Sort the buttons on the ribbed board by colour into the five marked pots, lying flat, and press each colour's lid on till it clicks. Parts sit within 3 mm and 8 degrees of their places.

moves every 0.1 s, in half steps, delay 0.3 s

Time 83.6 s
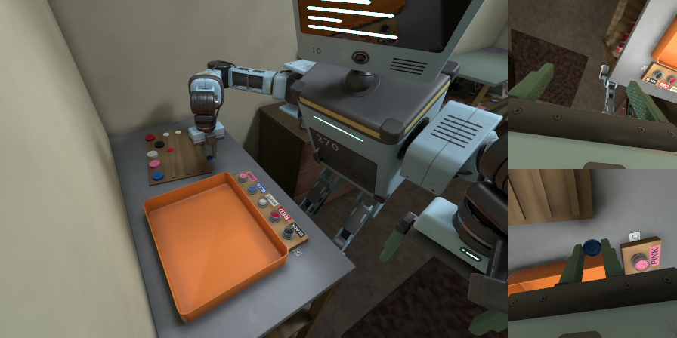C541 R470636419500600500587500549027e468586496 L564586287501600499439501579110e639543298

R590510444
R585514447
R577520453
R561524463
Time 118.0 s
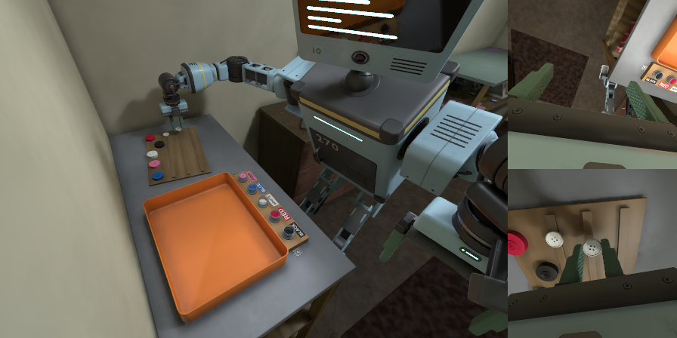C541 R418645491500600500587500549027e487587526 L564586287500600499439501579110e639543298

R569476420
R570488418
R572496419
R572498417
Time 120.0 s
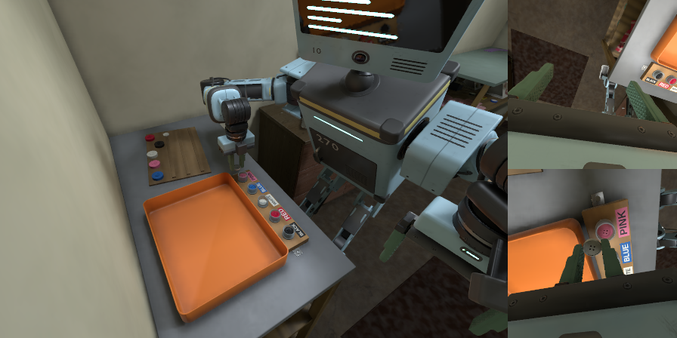C541 R495636405500600501587500549027e464597474 L564586287501600499439501579110e639543298

R560518430
R548526446
R534530461
R520526478
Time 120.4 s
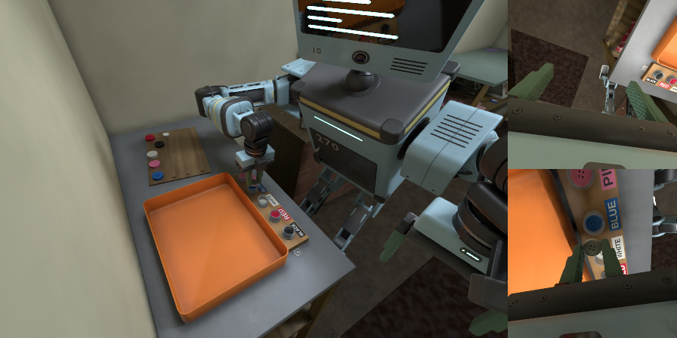C541 R511640387500600501587500549027e465596451 L564586287501600499439501579110e639543298

R509520490
hold
hold
hold
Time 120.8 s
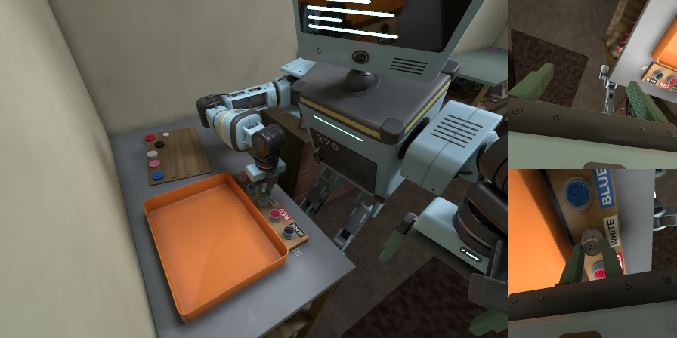C541 R515645383500600500587500549027e467600444 L564586287501600499439501579110e639543298

R498506500
R498510500500500500511
hold
hold
hold
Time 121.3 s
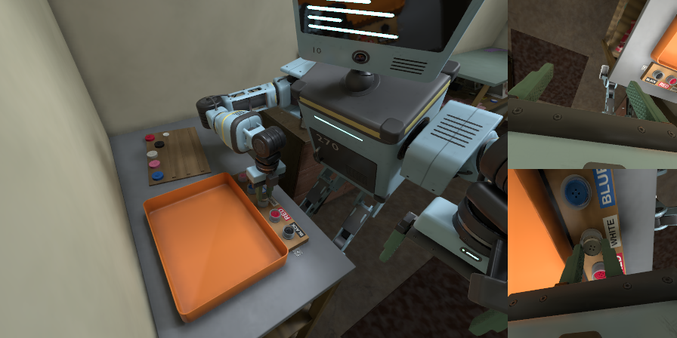C541 R514646383500600500587500549028e467600444 L564586287500600499439501579110e640543298

hold
hold
R495488503
R489476510
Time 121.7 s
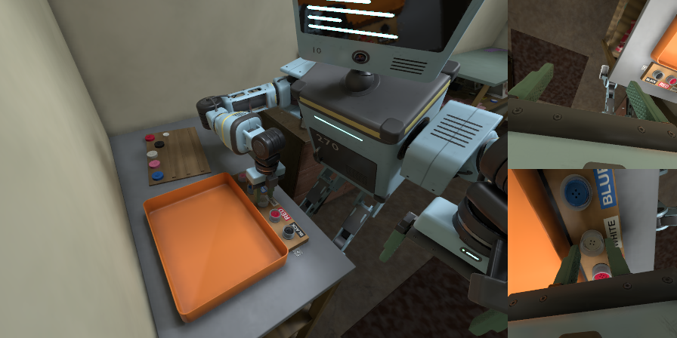C541 R514646383500600500587500549038e467600444 L564586287500600499439501579110e640543298

R472466528
R451464548
R435470564
R426478572
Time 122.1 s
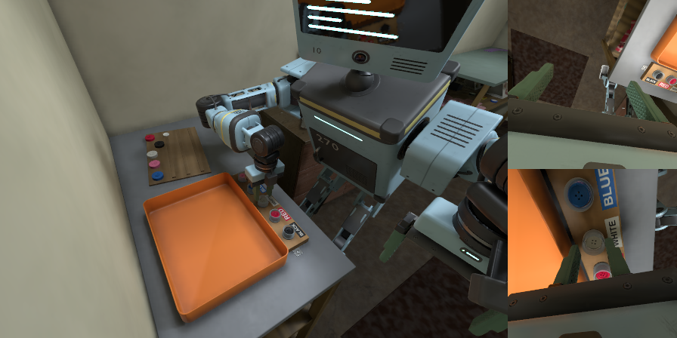C541 R512642385500600500587500549038e466598447 L564586287500600499439501579110e640543298

R422486575
R419492577e503484612
R419498577e510484608
R422498575e518488601
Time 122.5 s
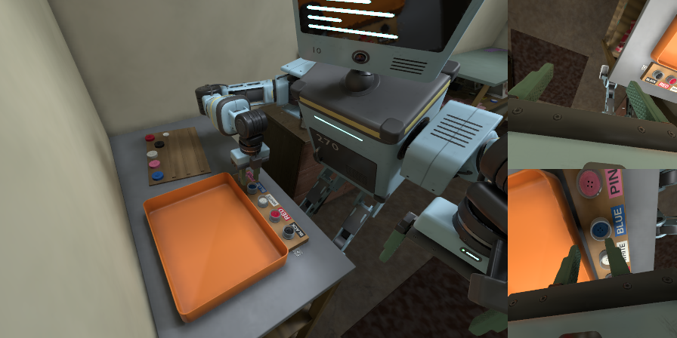C541 R498637398500600500587500549038e463595469 L564586287500600499439501579110e640543298

R421500577e525492597
R421500577e530490588
R419500577502500500500e532490580
R421500577e534488572
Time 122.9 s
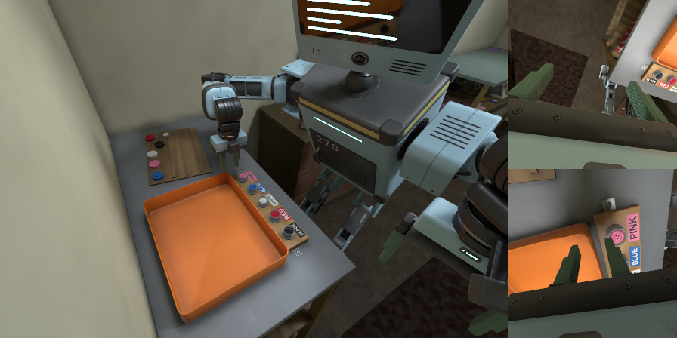C541 R479636416501600500587500549038e467592493 L564586287500600499439501579110e640544298

R421500577
R421500577
R420498575
R420500575
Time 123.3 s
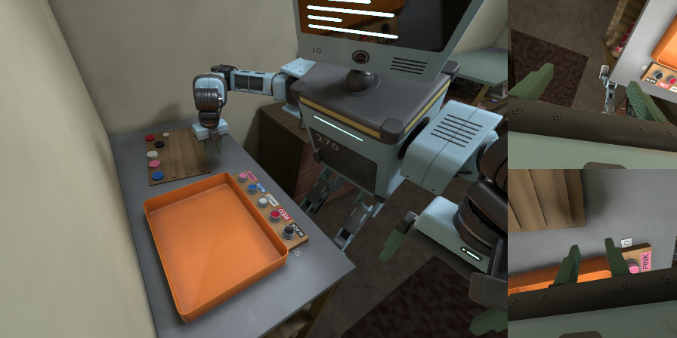C541 R463636431501600500587500549038e474590509 L564586287500600499439501579110e640543298

R421500577
R421500577
R422500575
R422500575
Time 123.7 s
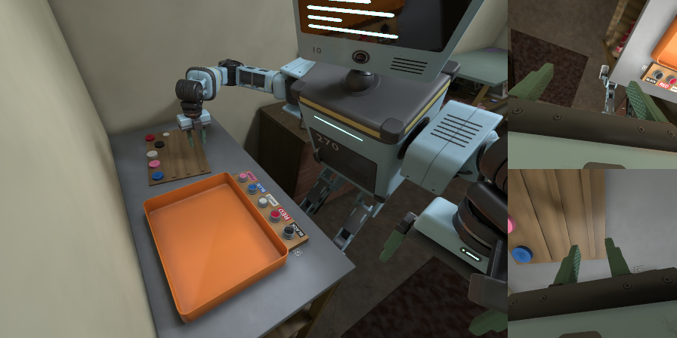C541 R444636449500600500587500549038e480588518 L564586287500600499439501579110e640543298

R420502575
R420504575
R422510573500500500500
R424516574
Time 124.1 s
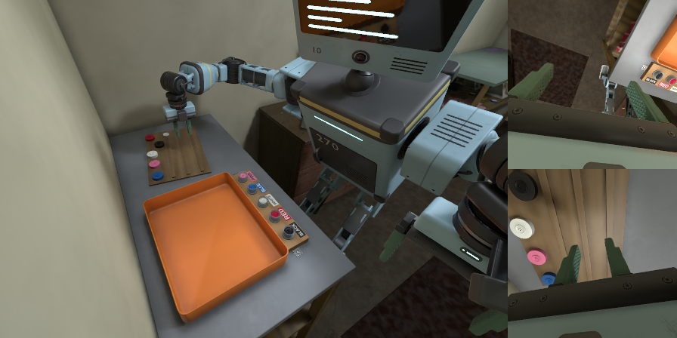C541 R426636466500600500587500549038e482588520 L564586287500600499439501579110e640543298

R427524569e481502477
R436532560502500500500
R450538543
R468542529
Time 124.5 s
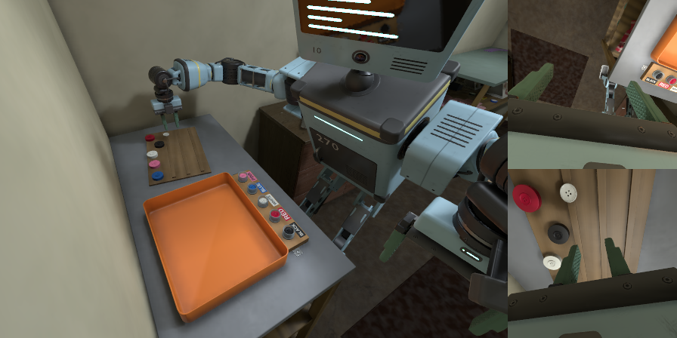C541 R412639480501600499587500549038e479589517 L564586287500600499439501579110e640543298

R482534514
R493524504
hold
hold
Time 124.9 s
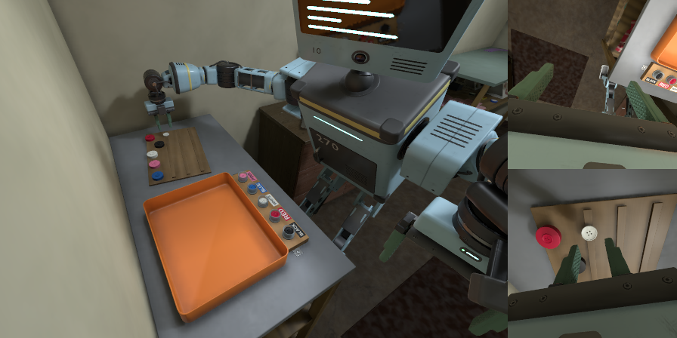C541 R402648489500600500587500549038e476591512 L564586287500600499439501579110e640543298

hold
R500500500
R500504500
R500514500
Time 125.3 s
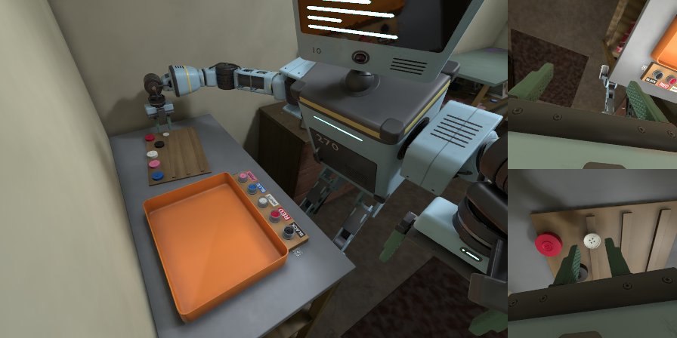C541 R402649489500600500587500549038e476591512 L564586287500600499439501579110e640543298

R500526500
R500528500
R500522500
R498512500
hold
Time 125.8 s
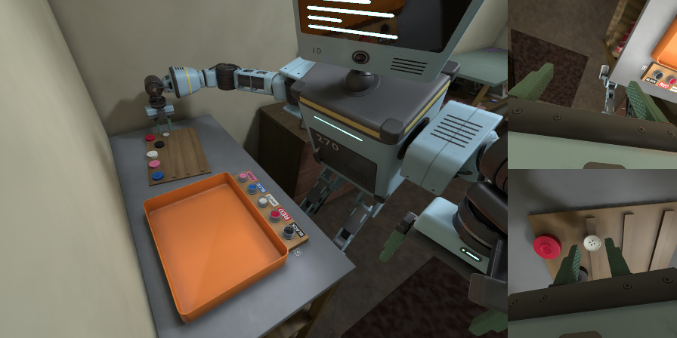C541 R402653489500600500587500549038e476593511 L564586287500600499439501579110e639543298

R500500500
R500500500500500500485
hold
hold
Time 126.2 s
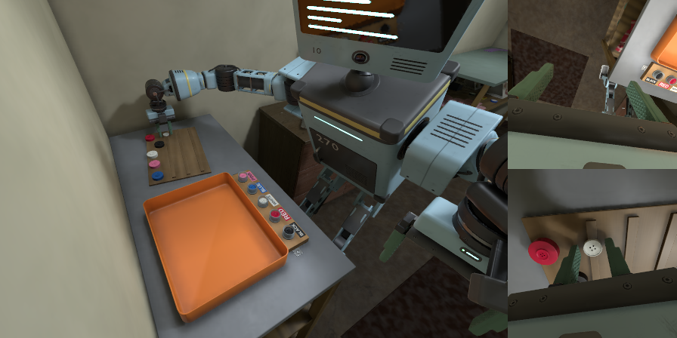C541 R402655489500600500587500549038e476593511 L564586287500600499439501579110e639543298

hold
hold
R500500500500500500495
hold
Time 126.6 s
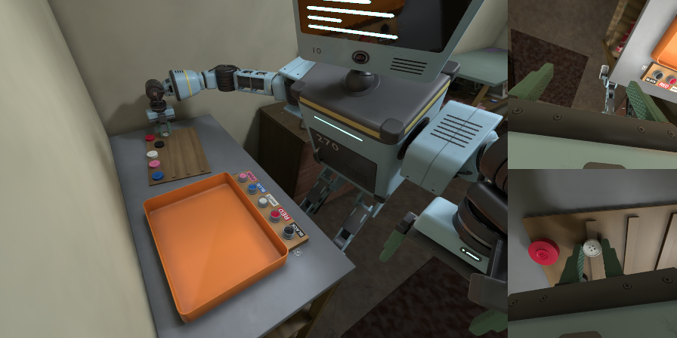C541 R402655489500600500587500549027e475593511 L564586287500600499439501579110e639543298

hold
R502488499
R505470495
R516448483
R532436471
R551438451
R567450436
R575466428
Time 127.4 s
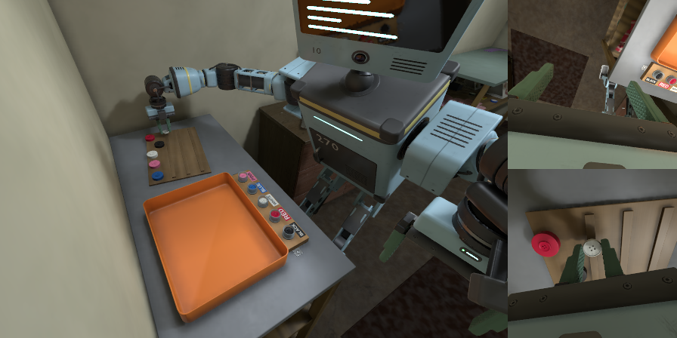C541 R405645485500600500587500549027e477590514 L564586287500600499439501579110e639543298

R578478425
R581490423
R581496421
R581498421
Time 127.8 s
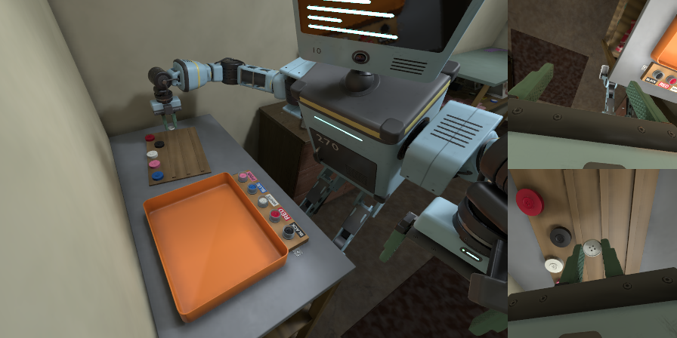C541 R421637471500600501587500549027e481588519 L564586287501600499439501579110e639543298

R582500419
R583502422e487496486
R581502421e482498475
R581500421
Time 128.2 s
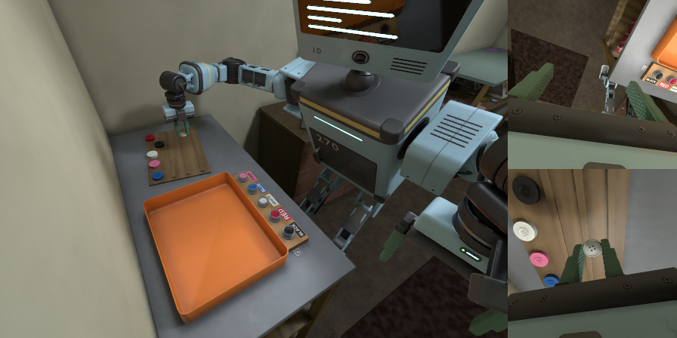C541 R439636454500600500587500549027e481589519 L564586287501600499439501579110e639543298

R581502421498500500500
R581500421
R581500421
R581500421
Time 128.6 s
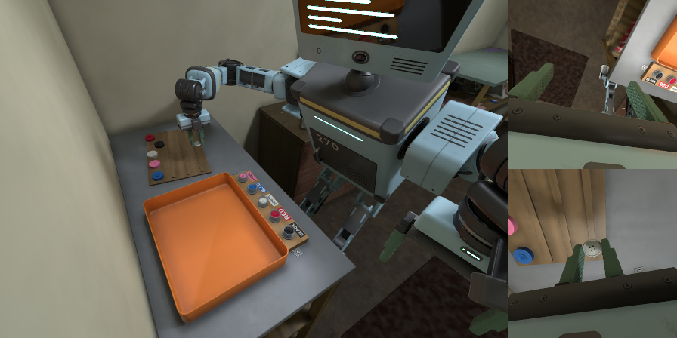C541 R454636439500600500587499549027e476589512 L564586287500600499439501579110e639543298

R579500421500500500500e464506419
R579500423e468504414
R581500423e472508405
R581502421e476510397
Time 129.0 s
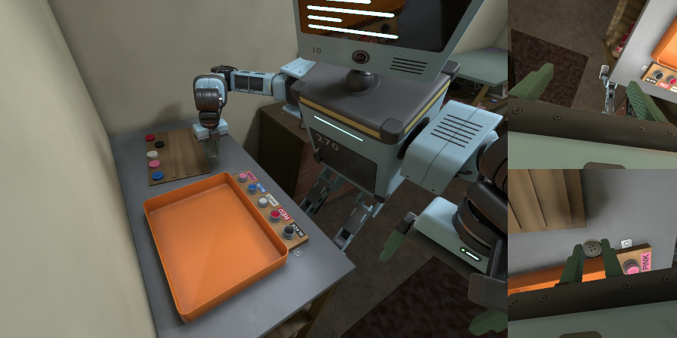C541 R472636423500600500587500549027e468592497 L564586287501600499439501579110e639544298

R581504421e484510389
R581504421e490508390
R581508423498500500500
R576514426
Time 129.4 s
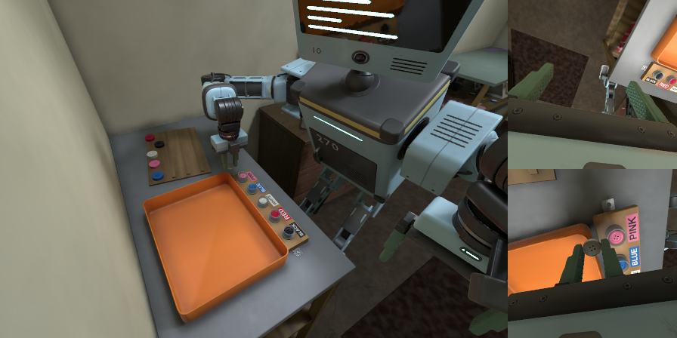C541 R492636404500600501587500549027e463594475 L564586287501600499439501579110e639544298

R568518432
R557526446
R541528461
R524526479
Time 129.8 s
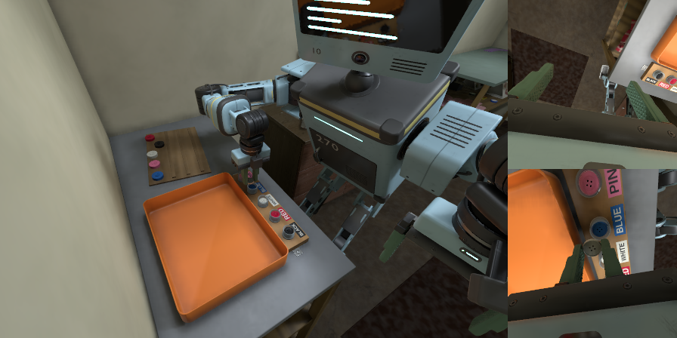C541 R507638390500600501587500549027e465596451 L564586287501600499439501579110e639544298

R509520490
R503512497
hold
hold
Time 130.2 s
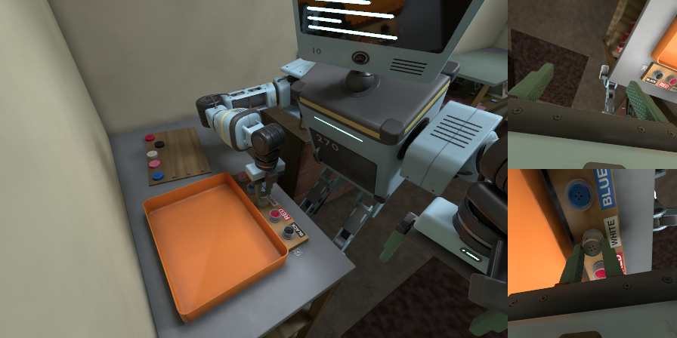C541 R514644383500600500587500549027e467600443 L564586287500600499439501579110e639544298

hold
R498504501
R498508501500500500511
hold
hold
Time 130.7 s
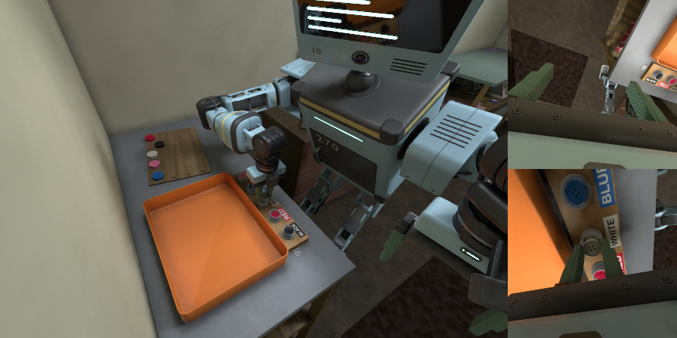C541 R515645383500600500587500549027e467600444 L564586287500600499439501579110e639544298

R500500500
hold
hold
R496488501500500500515
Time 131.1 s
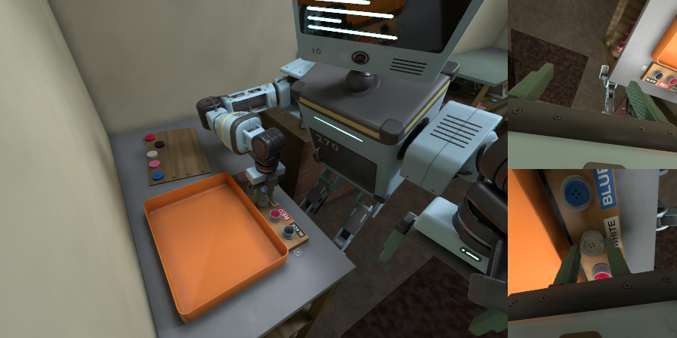C541 R514646383500600500587500549038e467601444 L564586287500600499439501579110e639544298

R486476505
R464466514
R439464522
R414470530
R403478534
R398486537
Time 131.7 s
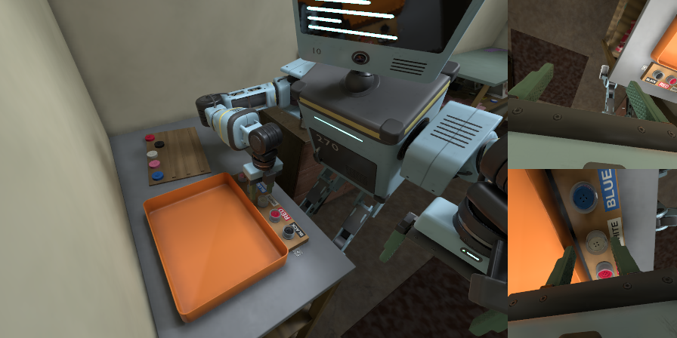C541 R509641385500600500587500549053e465597450 L564586287500600499439501579110e639544298

R396492536e495482571
R396498536
R396498536
R396498536
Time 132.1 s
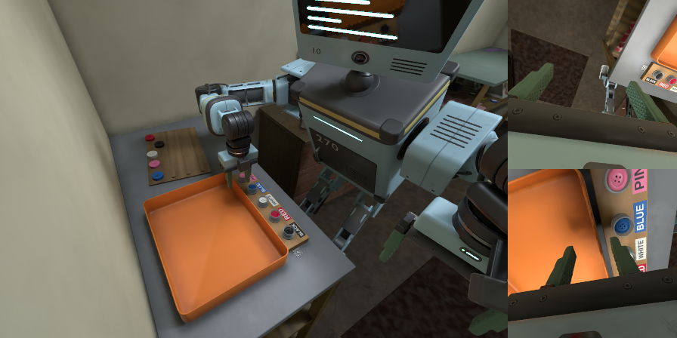C541 R488636392500600500587500549053e463594466 L564586287500600499439501579110e639544298

R396500536502500500500
R398500537
R396500536
R396502536
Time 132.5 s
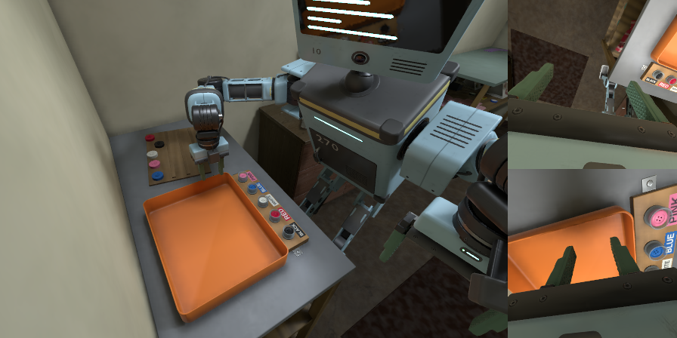C541 R463636400501600500587499549053e463593477 L564586287500600499439501579110e639544298

R396504536
R399510535
R401514533500500500500
R407524533
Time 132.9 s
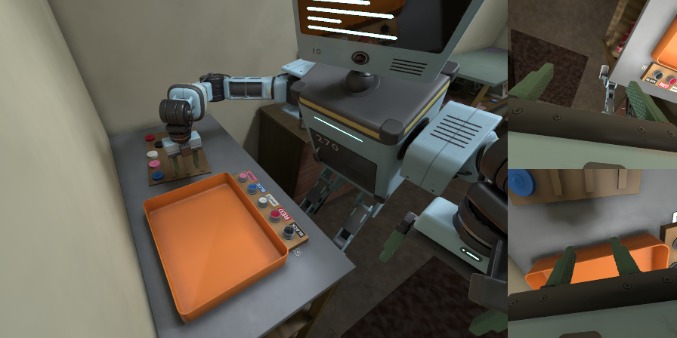C541 R443636407501600500587499549053e464592481 L564586287500600499439501579110e639544298

R417532527
R437538522
R460542513
R478536505
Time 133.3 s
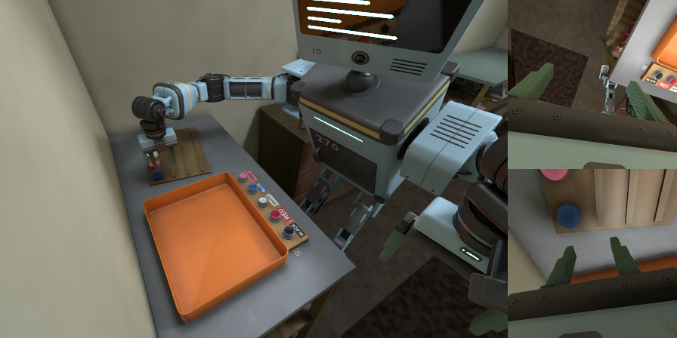C541 R422640414501600500587499549053e464593478 L564586287500600499439501579110e639544298

R492524500
hold
R502504500
hold
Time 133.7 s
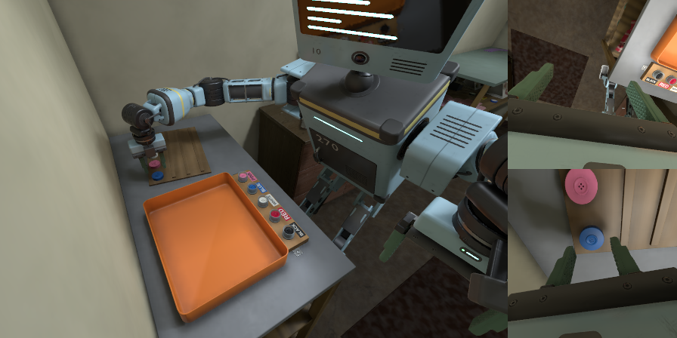C541 R414648417501600500587499549053e464595476 L564586287500600499439501579110e639544298

R500500500
R500502498
R502516499
R503530497
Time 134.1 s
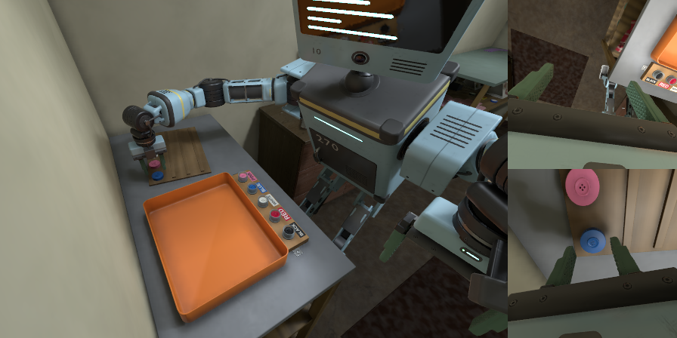C541 R414649417500600500587500549053e464596476 L564586287500600499439501579110e639544298

R502534499
R500526498
R500516500
hold
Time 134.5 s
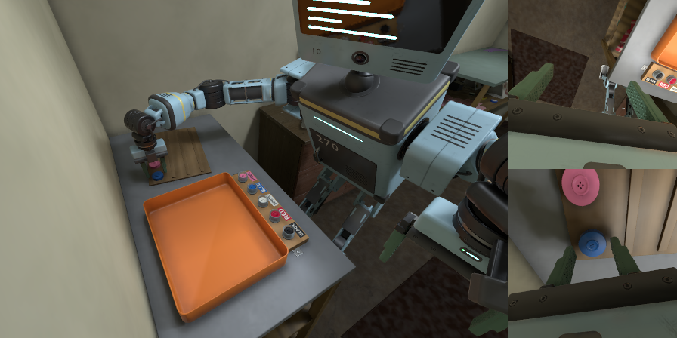C541 R414654417500600500587500549053e464598476 L564586287500600499439501579110e639544298

hold
R500498500500500500478
hold
hold
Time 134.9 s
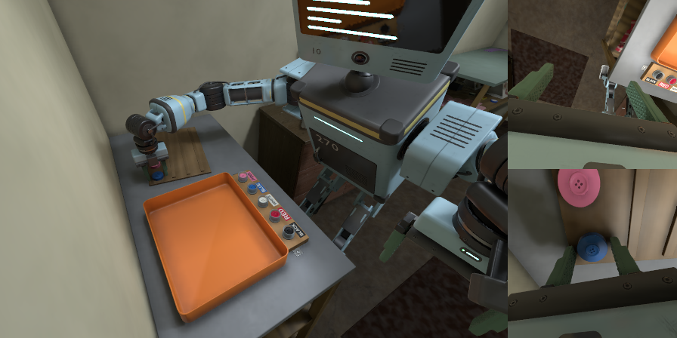C541 R414656417500600500587500549053e464599476 L564586287500600499439501579110e639544298

R500500500
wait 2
R502488500
R506472499e499482506
R520448495
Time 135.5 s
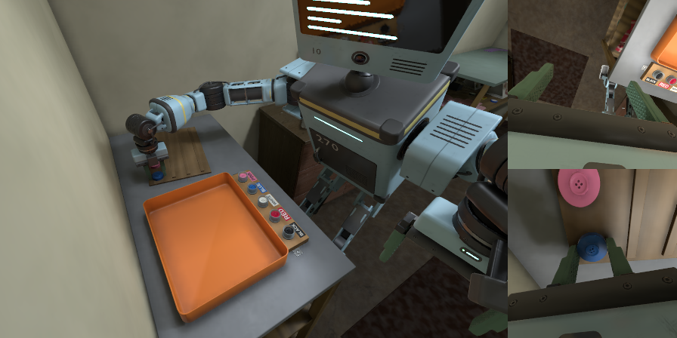C541 R414656416500600500587500549041e464599476 L564586287500600499439501579110e639544298

R539434491
R565436487
R587446482
R600462479
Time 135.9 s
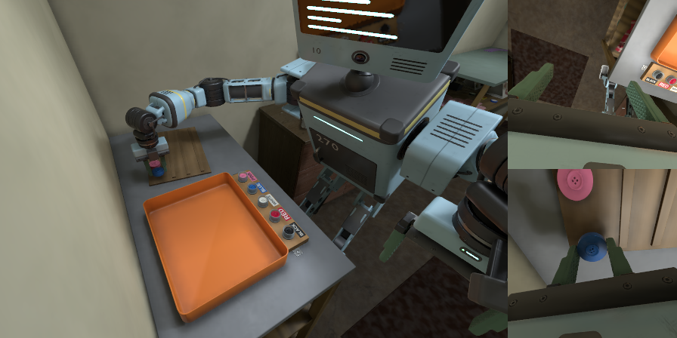C541 R421644415500600500587500549041e464594479 L564586287501600499439501579110e639543298

R605476476
R607488475
R609494475
R611498476500500500500
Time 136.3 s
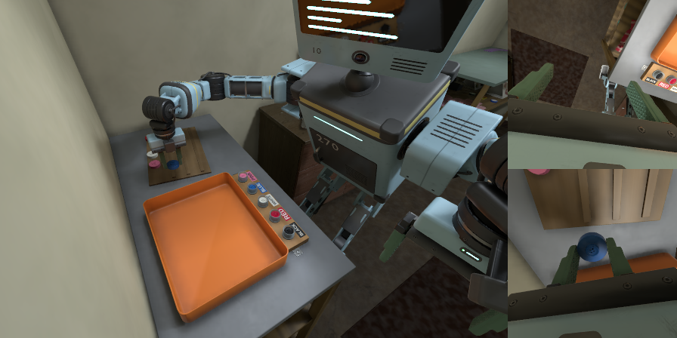C541 R442637411500600500587500549041e465592484 L564586287500600499439501579110e639543298

R611500476e497496487
R609502475
R609502475
R609506475
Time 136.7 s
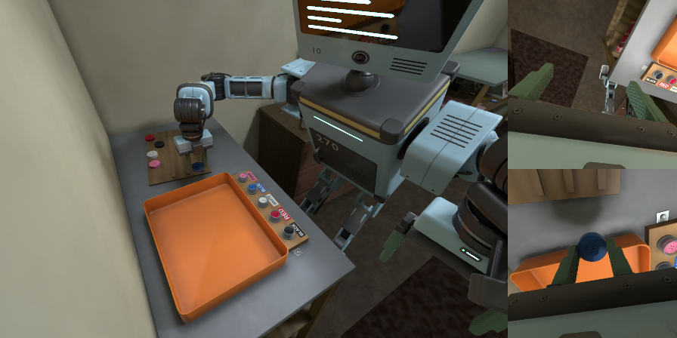C541 R463636407499600500587500549041e464592483 L564586287501600499439501579110e639544298

R607508475
R603510476
R596514478
R579518482498500500500
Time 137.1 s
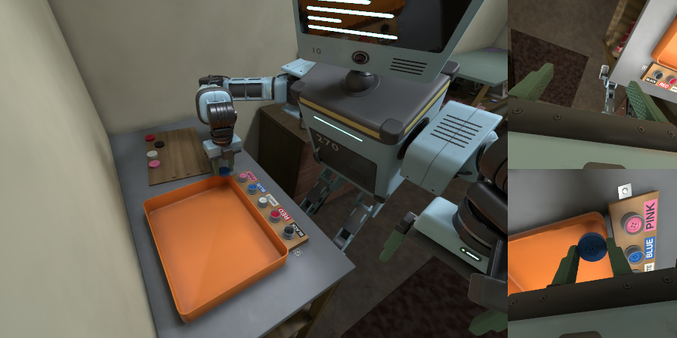C541 R489637401500600501587500549041e463594475 L564586287501600499439501579110e639543298

R559520488
R533520492
R516518496
R504510499
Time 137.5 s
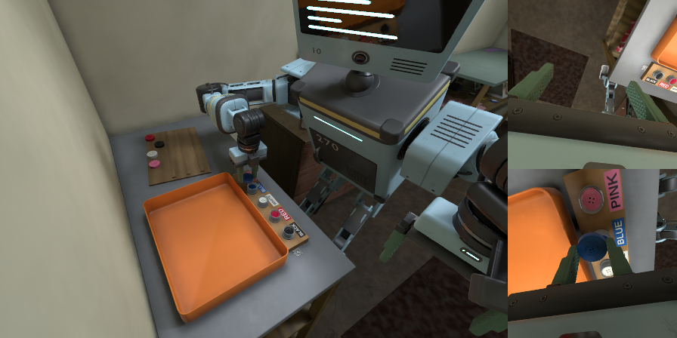C541 R503640398500600500587500549041e463597464 L564586287501600499439501579110e639543298

hold
R500500500
hold
hold
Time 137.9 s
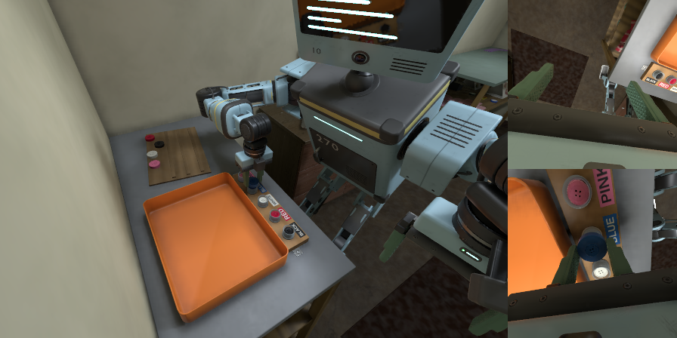C541 R506643398500600500587500549041e464599462 L564586287500600499439501579110e639544298

R498508500
R498516500
R500518500
R500516500
R500512500
R500508500500500500510
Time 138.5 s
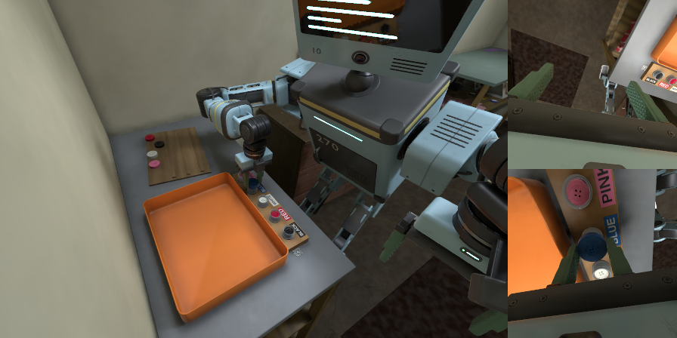C541 R505645397500600500587500549041e464600462 L564586287500600499439501579110e639544298

R500502500500500500507e500496498
Re498490501
hold
hold
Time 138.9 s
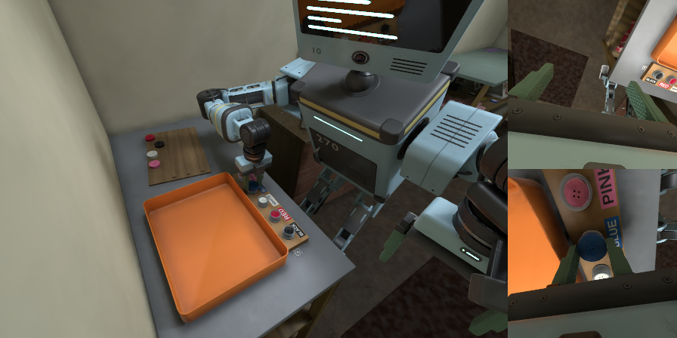C541 R505647397500600500587500549049e464601463 L564586287500600499439501579110e639544298

hold
R500490500
R502482500
R502482500
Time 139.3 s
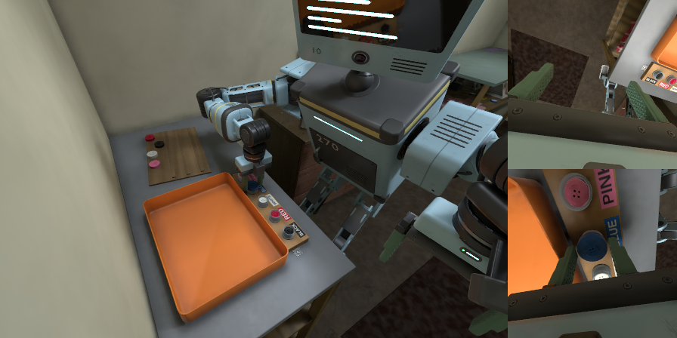C541 R505647398500600500587500549048e464600463 L564586287500600499439501579110e639544298

R500488500
hold
hold
R500500500500500500476
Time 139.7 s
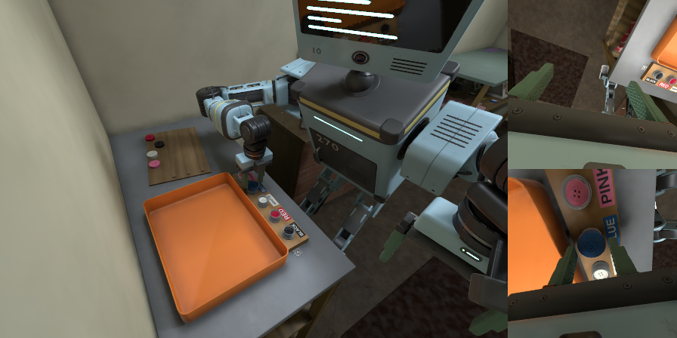C541 R506644398500600500587500549048e464598462 L564586287500600499439501579110e639544298

hold
hold
hold
R500502500
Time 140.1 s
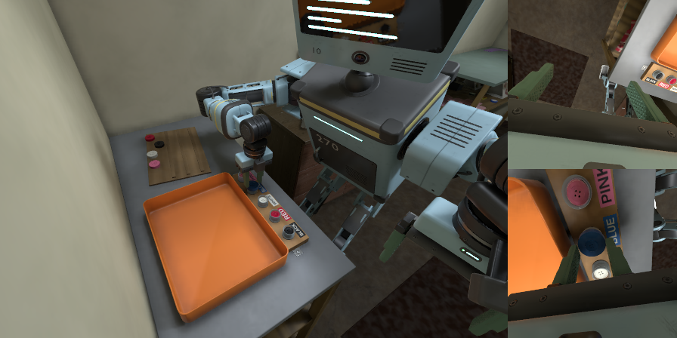C541 R506644398500600500587500549025e464598462 L564586287500600499439501579110e639544298

R500506500
R500510500
R500512500
R500514500
R500518500
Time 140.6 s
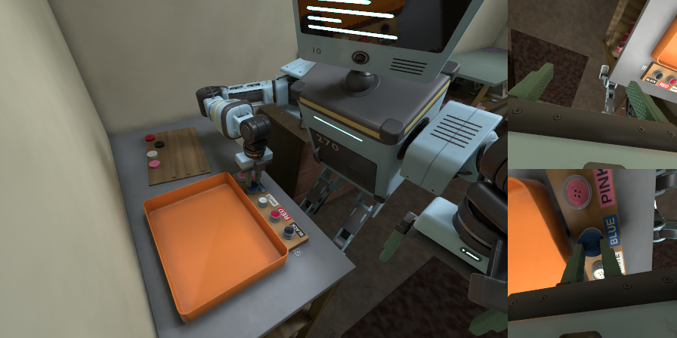C541 R506645398500600500587500549024e464599462 L564586287500600499439501579110e639544298

R500522500
R500522500
hold
hold
